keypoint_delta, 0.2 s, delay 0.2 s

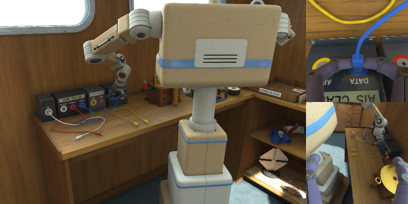R 314 111 1328, -83 44 -36, -44 -11 89, 126, tips 0 -74 146, 0 74 147. L -231 514 1411, -32 85 42, -80 0 -60, 11, tips 0 15 129, 0 -12 129. Base. Camera 562, 1 35 94, 100 -2 0

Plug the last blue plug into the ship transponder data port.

R499500501500500500500501501 L500500501495500497502500503t500502500i500498500 B500500500
